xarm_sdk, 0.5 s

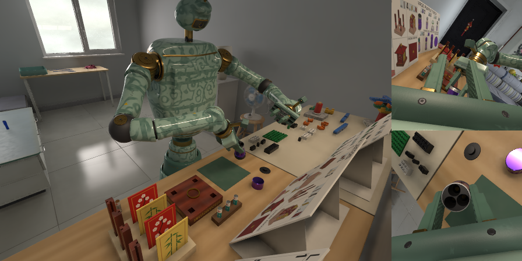R 448 -41 134, 14 67 -73, 76 -54 -36, 38. L 517 97 248, 15 -98 12, -91 -9 41, 31. Base. Camera 824 -609 533, -67 59 -45, 66 76 1
right.set_servo_cartesian([447.9, -40.9, 134.3, -153.9, -35.8, 38.6])
right.set_gripper_position(294)
left.set_servo_cartesian([516.7, 97.2, 248.3, 74.0, -65.0, 23.5])
left.set_gripper_position(241)
base.move(0.0, 0.0, 0.0)

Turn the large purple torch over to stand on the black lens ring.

right.set_servo_cartesian([441.2, -39.1, 96.0, -173.5, -28.4, 39.8])
right.set_gripper_position(219)
left.set_servo_cartesian([516.8, 97.3, 248.3, 74.1, -65.0, 23.4])
